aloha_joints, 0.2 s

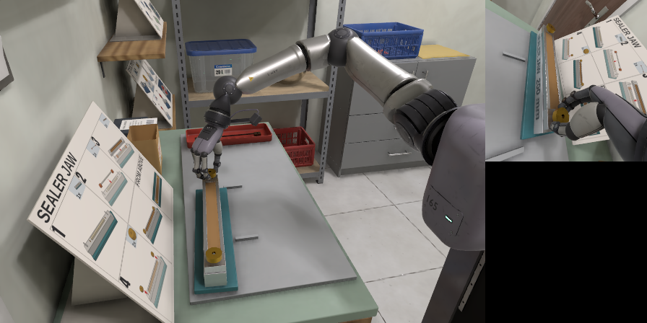R joints 149 66 15 94 139 45 131, 494 -315 89, -2 -1 -100, 72 70 -2, 22, tips 13 21 105, 20 55 105, 6 57 105, -8 36 48. Torso joints 706. Base. Camera 525 413 544, -13 -85 -51, -99 16 -1
[2.604, 1.144, 0.262, 1.635, 2.423, 0.779, 2.280, 0.28, 0.013, 0.021, 0.105, 0.020, 0.055, 0.105, 0.006, 0.057, 0.105, -0.008, 0.036, 0.048, 0.706, 0.000, 0.000, 0.000]

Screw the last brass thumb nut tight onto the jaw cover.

[2.787, 1.038, 0.011, 1.793, 2.298, 0.507, 2.722, 0.09, 0.013, 0.028, 0.104, 0.019, 0.053, 0.104, 0.006, 0.052, 0.104, -0.008, 0.035, 0.050, 0.706, 0.000, 0.000, 0.000]
